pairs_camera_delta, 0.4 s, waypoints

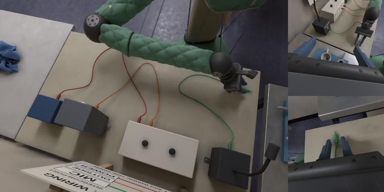R 433 -37 701, 76 37 53, -25 92 -29, 29. L 574 22 408, -78 31 55, 1 -87 50, 110. Camera 1529, -7 -32 -95

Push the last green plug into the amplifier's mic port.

R: position x=+13 y=+6 z=+9 rotation rx=+0.0 ry=+0.1 rz=+0.1 | L: position x=-1 y=-1 z=+0 rotation rx=-0.1 ry=-0.1 rz=+0.0
